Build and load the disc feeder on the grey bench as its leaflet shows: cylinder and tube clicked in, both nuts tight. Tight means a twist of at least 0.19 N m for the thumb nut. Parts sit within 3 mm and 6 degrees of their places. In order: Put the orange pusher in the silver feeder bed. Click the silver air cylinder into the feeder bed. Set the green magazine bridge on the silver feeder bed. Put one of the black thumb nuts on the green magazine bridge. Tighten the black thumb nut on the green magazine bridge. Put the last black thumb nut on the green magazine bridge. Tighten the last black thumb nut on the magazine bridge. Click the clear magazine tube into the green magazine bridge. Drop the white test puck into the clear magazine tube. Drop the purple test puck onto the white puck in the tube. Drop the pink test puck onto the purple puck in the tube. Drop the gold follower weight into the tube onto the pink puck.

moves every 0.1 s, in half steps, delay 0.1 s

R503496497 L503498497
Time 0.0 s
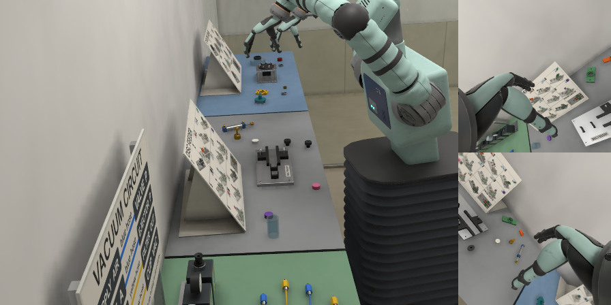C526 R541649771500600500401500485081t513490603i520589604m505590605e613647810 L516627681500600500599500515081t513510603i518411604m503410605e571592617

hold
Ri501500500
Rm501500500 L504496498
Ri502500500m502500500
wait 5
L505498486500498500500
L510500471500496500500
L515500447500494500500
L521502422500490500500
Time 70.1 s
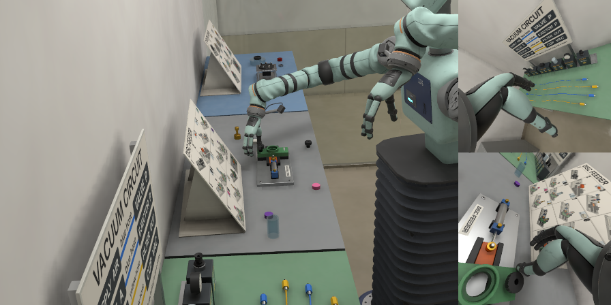C526 R504718701500600500449500414039t514514605i520566606m506566605e576671760 L569624523500600500572500569081t513510603i518411604m503410605e660592540

R529496539t498498500
R537498533t500490501
R537498522t501480503
R529496507t504470505
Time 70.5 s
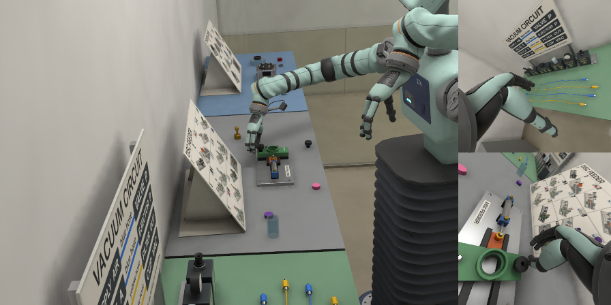C526 R508718706500600500449500414016t507537599i520566606m506566605e581670765 L568624522500600501572500569081t513510603i518411604m503410605e661592540

R519494490t505463506
R504494474t508459505
R490494467t512457503
R482498476t516461500
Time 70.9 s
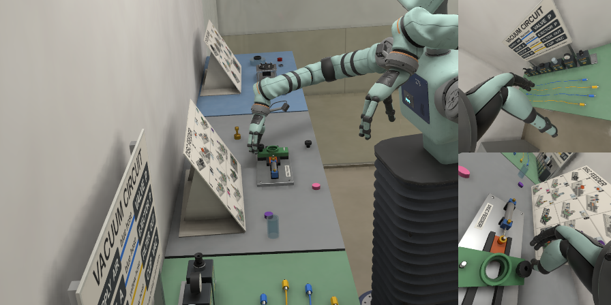C526 R507717702500600500450500413030t500523602i520566606m506566605e578671762 L569624523500600500572500569081t513510603i518411604m503410605e661592540

R481500488t520468498
R489500509t520475497
R502498528t519480497
R515498537t517483496
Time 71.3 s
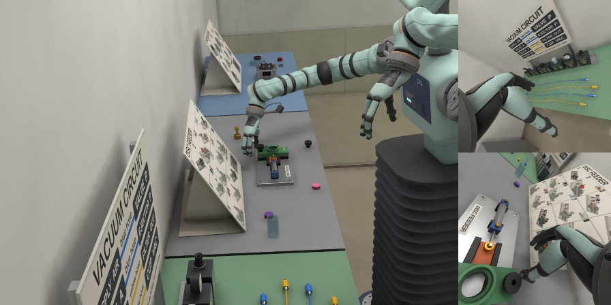C526 R503717699500600500450500413047t509506604i520566606m506566605e575672759 L569624523500600500572500569081t513510603i518411604m503410605e661592540

R521500540t515483496 L507494507
R505502537t513480497
R489500530t509477498
R498500533t505476499
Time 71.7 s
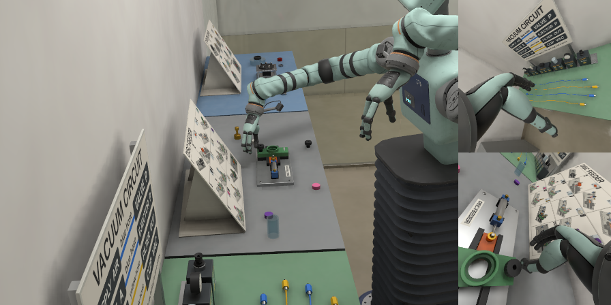C526 R502717705500600499450500414031t521522603i520566606m506566605e577671761 L569624522500600500572500569081t513510603i518411604m503410605e661592540

R516498533t502480498i500499500
R531498522t497498500
R535498509t492510502
R532498497t492512502
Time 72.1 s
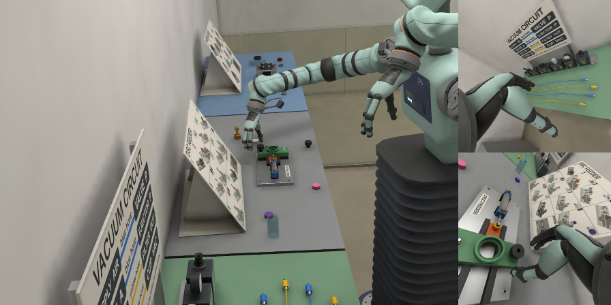C526 R506718711500600500449500414051t521502603i520565606m506566605e581670765 L569623524500600500572500569081t513510603i518411604m503410605e660592540

R529498488
R518496492t496505500
hold
hold
